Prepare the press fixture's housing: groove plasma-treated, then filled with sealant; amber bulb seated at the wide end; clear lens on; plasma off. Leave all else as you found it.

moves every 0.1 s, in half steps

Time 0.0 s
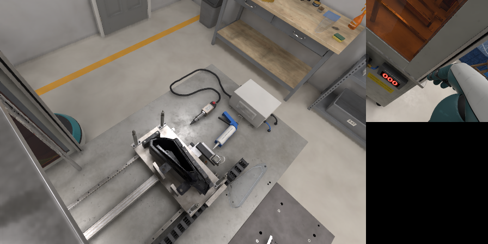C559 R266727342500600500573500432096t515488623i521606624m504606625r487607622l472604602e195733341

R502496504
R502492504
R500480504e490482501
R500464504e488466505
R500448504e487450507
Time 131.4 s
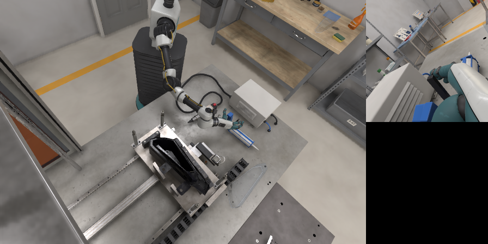C559 R612761421567519571573500431096t515477618i521615620m504617619r488617615l472613596e508740463

R505502514526500476500i500503497
R501500510515500485500i500503497
Ri500503497
Ri500504497
hold
R497494506
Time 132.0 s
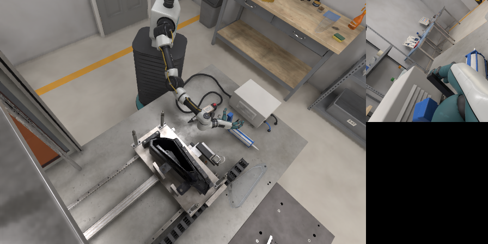C559 R613761423569503573573500431096t515477618i521615620m504617619r488617615l472613596e512741465

hold
R495494506t500508504i500480505m500489506r500490506l500490507
R493492507t500512506i500479505m500487506r500489506l500489507
R493492509i500484504m500488505r500488505l500488508
Rt501500499i501509498m500489501r500489502l500490505
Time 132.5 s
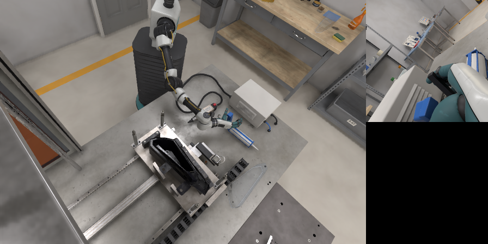C559 R613761423568503573573500431096t514487622i520599625m504604625r488605621l472599605e510741465

Rt501497498m500487500r500487501l500490504
Rm500488500r500488500l500492503
Ri500502499m500488500r500489500l500504499
Rm500488500r500488500
Rt500499500m500488500r500488500
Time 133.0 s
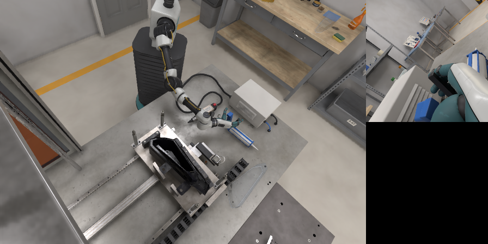C559 R612761423568503573573500432096t515483620i521609622m504586625r488587622l472597606e510742465

Rt500505502i500497501m500501500r500506500l500498501
Rt500519505i500489504m500500499r500509500l500507496
Rt501532505i500483505m500496499l500506497
Rt501532502i499483504m500493499r500498500l500498501
Rt501527501i499481503m500488499r500496500l500503499
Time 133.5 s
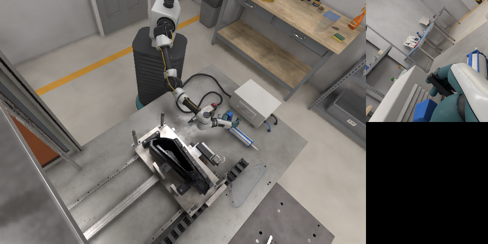C559 R612761423569503573573500431066t516508626i521599626m504579624r488591622l472602604e510742465

Rt501523498i499475500m500486498r500496500l500502499
Rt501520498i500475499m500485498r500496500
Rt502518497i500483498r500496500
Rt501518497i500491499r500496500
Rt501515498i499496500m500492498r500496500l500499501
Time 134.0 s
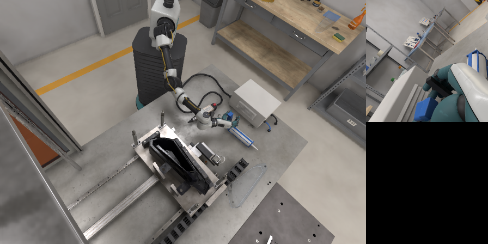C559 R612761423569503573573500431044t515517625i521581626m504570624r488583622l472604603e510742465

Rt501510499i500499500m500494499
Rt501505500i500501500m500497500r500497500
Rt500502500i500501500m500495499l500502499
Rr500498499
Rt500511499i500494500m500492498r500497499
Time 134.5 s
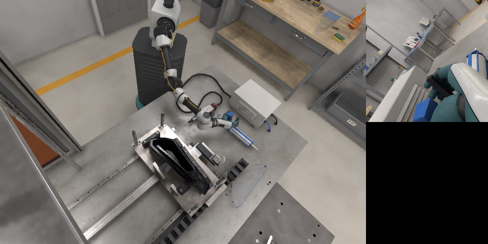C559 R613761423569503573573500431052t515513625i521586626m504573625r488579621l472604602e510742465

Rt501518498i500490500m500491497r500496500l500499500
Rt501519498i500489500m500490498l500499501
Rt501522496i500483498m500485497r500497500l500501500
Ri500485499m500483498r500496500l500502499
Rt502516497i500491499m500487499l500501500
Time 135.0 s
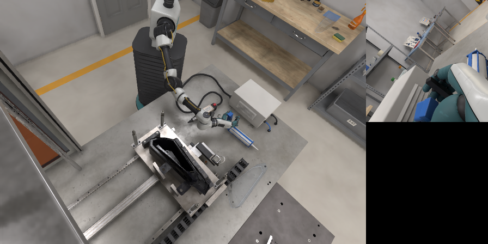C559 R612761423569503573573500431041t515517624i521577625m504568625r488575621l472604602e510742465

Rt501510499i500498500m501490499l500499501
R498494504500500502500t501507499i500499500m501500499r500496500l500497502
Ri500499500m501499498r498494502l499489505
Ri500496500
Ri500492500m500494497r499495501l499492503
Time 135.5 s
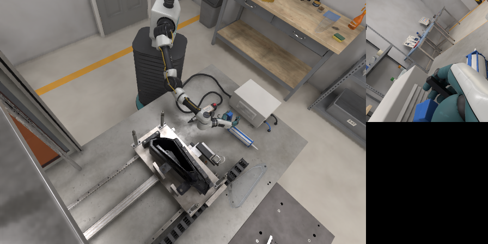C559 R612761423569504573573500431048t515513624i521581625m504570625r486574624l471594607e510742465

Ri500489500m500492497l501492502
Ri500489499m500490497l502493502
Ri499487499m500491499l501495501
Rt500512499i499487498m500492500r500497499
hold
hold
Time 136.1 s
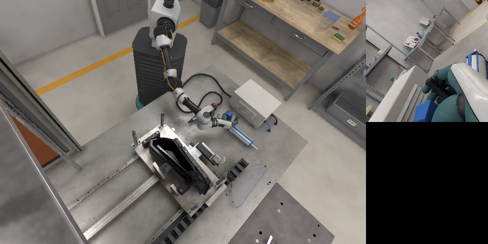C559 R612761423569503573573500431044t514512624i521575625m504566625r486572623l472586609e510742465

hold
Rt500507501i501504501m500503499
Rt500511501i501507501m501504499
Rt501515502i502507501m501504499
Rt501517501i501499500m501500499
R498494504t502521499i501490499m501494498l501499500
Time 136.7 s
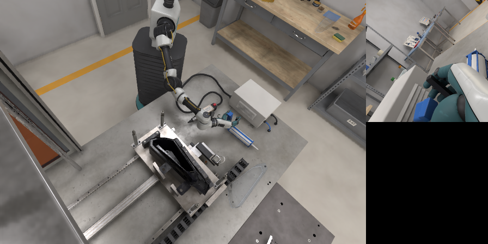C559 R612761424568503573573500431050t514514626i522585625m504573625r486576624l472587609e510742465

Rt503522497m500490498l502498501
hold
hold
Rt500499499l500498500
Rt500498498l499500499
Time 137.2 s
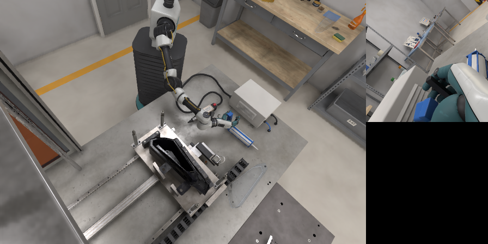C559 R612761423569504573573499431047t514513625i523580625m504569625r486574624l472586609e510742465

Rt500500498l499501499
Rt501507499l500500499
Rt501514499r500498500l501499500
Rt502518500l501499501
Rt502519501
Ri500494500
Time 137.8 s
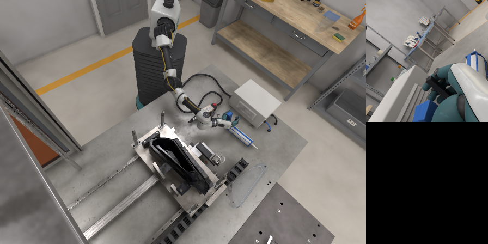C559 R612761424569504573573500431047t514512624i522580625m504569625r486573624l472586609e510742465

Rt502516500r500497499
Rm500493498r500495499
hold
hold
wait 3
R500470500511500513500
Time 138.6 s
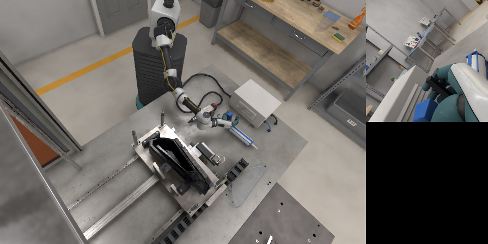C559 R612761424568503573573499431046t514513625i522580625m504569625r486573623l472586609e510742465

R504444496522500524500
R507426495527500531500
R506428497529500533500
R506432497529500533500
R507434495529500533500
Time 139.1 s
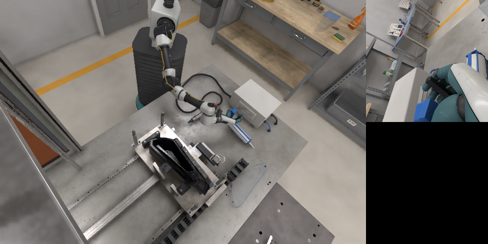C559 R614748422567503574570528435045t513514625i522579625m504569625r486574623l472586609e507738462

R509434495529500533500
R509432493529500533500
R509432493529502533500
R509434493527502533500
R511438493527502531500
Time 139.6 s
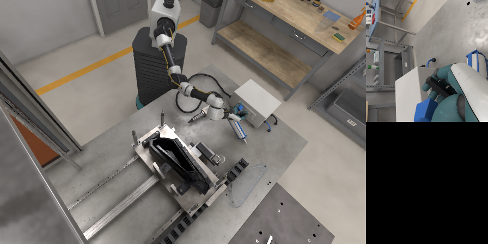C559 R617733419567503574558560445045t513514625i522579625m504569625r486574623l472586609e518729462

R512440497525500530500
R519430514519502532500
R527416533511506535500
R528422545509512535500
R526440550513514533500
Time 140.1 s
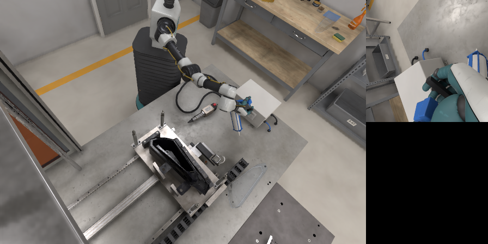C559 R623719421569509572538580454044t514515625i522579625m504569625r486574623l472586609e535713466

R525468554519516534500
R529480557519516534500
R530492563519516534500
R532498567519516534500
R532504569519516534500
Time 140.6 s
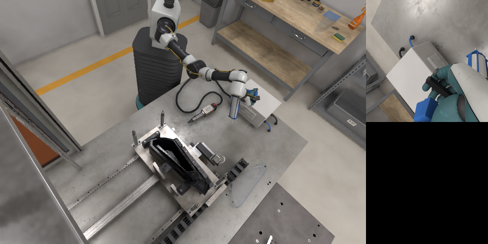C559 R631716433574518565509593464044t514515625i522579625m504569625r486574623l472586609e544712473

R530506569519516534500l501498500
R518504550512512523500l502498500
R506500527507506513500
Rl502497500
R492494503
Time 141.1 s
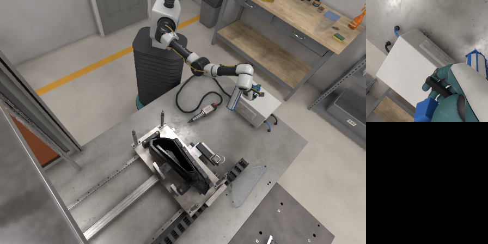C559 R636718442576523560493596472044t514515625i523579625m504569625r486574623l473586609e549712478

R491494505502500504500
R493494507501500506500
hold
Rl500501500
R493494505502500504500l499500501
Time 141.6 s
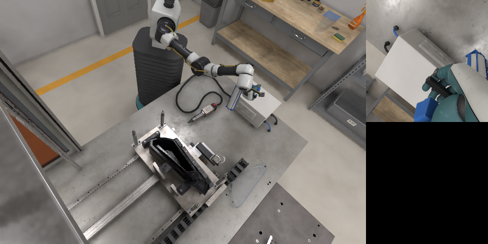C559 R636718442576524561492596472044t514515625i523579625m504569625r486574623l473585609e550711478

Rl499498501
hold
R493494505502500504500l500496501
Rl501497501
hold
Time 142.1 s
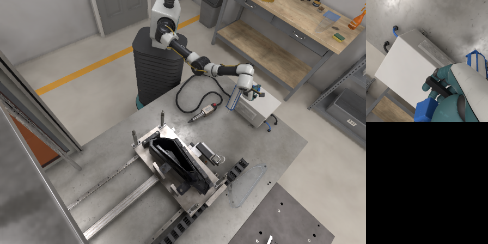C559 R636718442576524561492596473044t514515625i523579625m504569625r486574623l472586610e550710478

hold
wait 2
R491494507
R489494509
hold
hold
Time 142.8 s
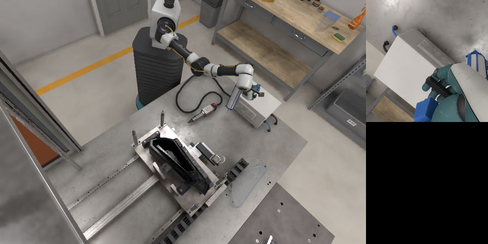C559 R635718442576524561491596472044t514515625i523579625m504569625r486574623l472586610e549712478

R493494505502500504500
hold
hold
R493484507
R493470505e498470502
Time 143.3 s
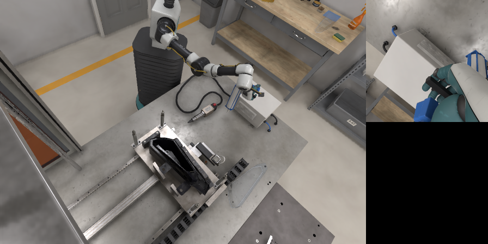C559 R635718442576524561491596473044t514515625i523579625m504569625r486574623l472586610e549712478

R493454505e498454504
R493458505e498450504
R493468507502500504500e495456506
R493476505e494458503
R495472506e494454503
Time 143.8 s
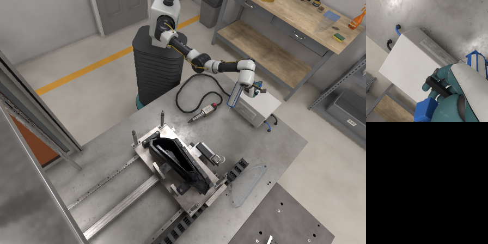C559 R635711442576524561492596472044t514515625i523579625m504569625r486574623l472586610e549705479

R495470506e495450506
R495470506e495452506
R493476505e496460504
R493480505e496466504
R493486507e496472502
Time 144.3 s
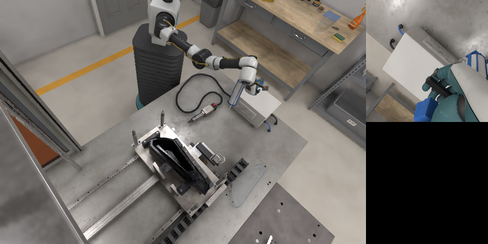C559 R635706442576524560492596473044t514515625i523579625m504569625r486574623l472586610e549697479

R493482507e494470501
R493478507e494462503
R493472505e496454504
Re494462501
Re494476501
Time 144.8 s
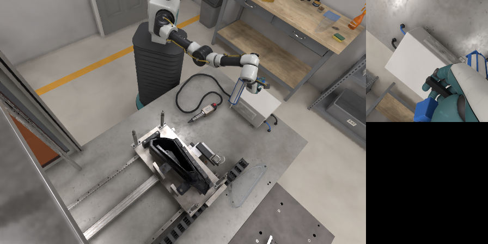C559 R635702442576524560492596473044t514515625i523579625m504569625r486574623l472586610e549692480

Re494484499
Re494484499
Re492484499
Re492484499
Re492484499
R493492507e494486499
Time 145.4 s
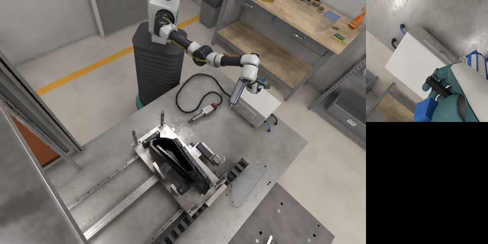C559 R635702442576524561492596473044t514515625i523579625m504569625r486574623l472586610e549692480

R493490507e494482501
R493484507e494474501
R493482507e494470499
R493484507e494472499
R493486507e494474499
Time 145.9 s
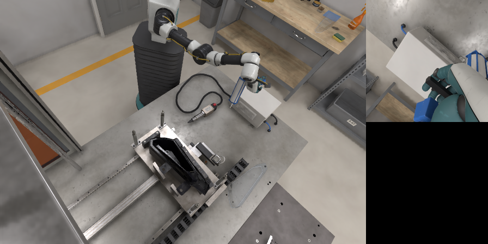C559 R635700442576524560492596473044t514515625i523579625m504569625r486574623l472586610e549690480

R493488507e494474499
R493482507e494468499
R493480507e494466499
R493480507e494466501
R493482507e494466501
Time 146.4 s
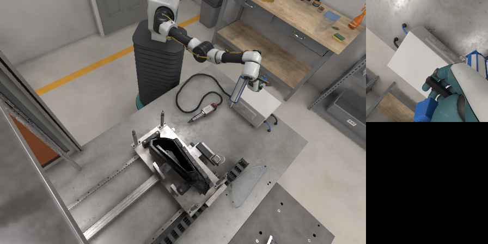C559 R635698442576524560492596473044t514515625i523579625m504569625r486574623l472586610e549686481

R493482507e494470499
R491484507e494474499
R491488507e494476497
R491484507e494470499
R493480507e494464499
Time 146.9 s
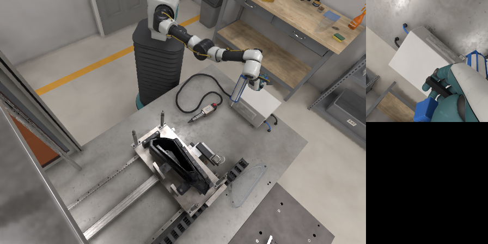C559 R635695442576524560492596473044t514515625i523579625m504569625r486574623l472586610e548682481

R493478507e494462499
R493478507e494462501
R491480507e496464500
R491482509e496468500
R491480509e494464499
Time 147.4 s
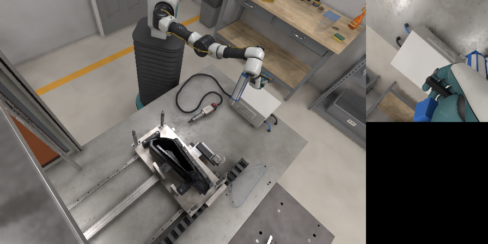C559 R635692442576524560492596473044t514515625i523579625m504569625r486574623l472586610e548676482

R493464509e496440502
R493450507e496416504
R491444509e495400506
R491448509e493400505
R491452511e494410503
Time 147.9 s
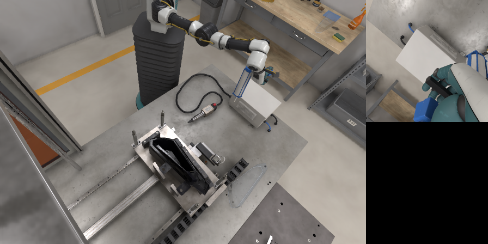C559 R636681442576524560492596472044t514515625i523579625m504569625r486574623l472586610e547659483

R491464511e496426502
R491476511e496452502
hold
Re498496500
Re496504500
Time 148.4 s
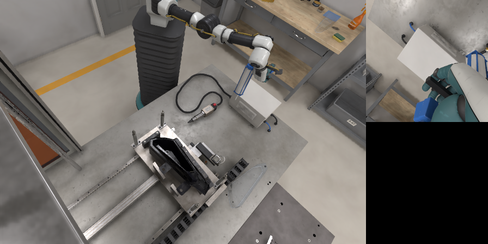C559 R636677442576524561492596473044t514515625i523579625m504569625r486574623l472586610e547648483

Re496508502
Re496500502
R491492509
hold
R491494509
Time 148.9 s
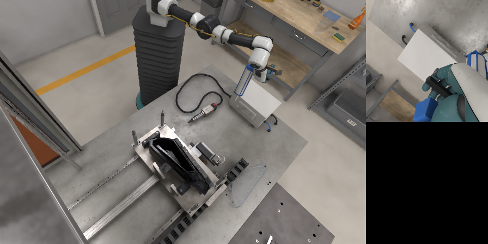C559 R636678441576524560492596472044t514515625i523579625m504569625r486574623l472586610e547648483

B499499500
B497496500
B495493501
B493490501
B490487502
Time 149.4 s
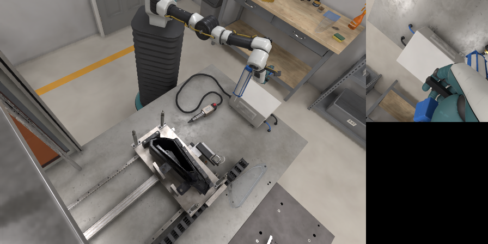C559 R634678439576524560492596472044t514515625i523579625m504569625r486574623l472586610e545648481

B488483502
B486480502
B484478502
B482476503
B480473504
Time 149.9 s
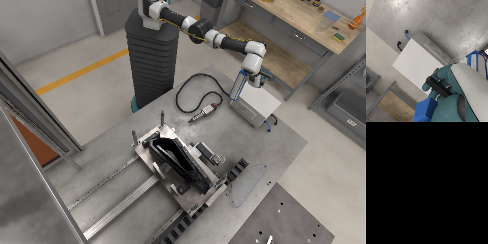C559 R625678431575524561492596472044t514515625i523579625m504569625r486574623l472586610e536648473

B478469504
B477468503
B475466503
B474464504
B473463505
